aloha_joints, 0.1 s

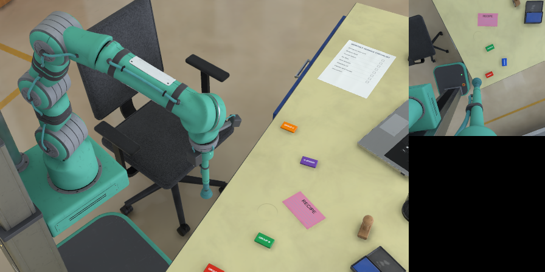R joints 69 0 16 92 -24 84 -94, 225 -441 1053, 0 0 -100, 0 -100 0, 40. Torso joints 520. Camera -317 -1078 2207, 44 51 -74, 73 -68 -3
[1.209, 0.008, 0.287, 1.612, -0.427, 1.467, -1.633, 1.00, 0.520]

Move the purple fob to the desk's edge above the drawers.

[1.115, 0.059, 0.298, 1.569, -0.413, 1.441, -1.530, 1.00, 0.520]
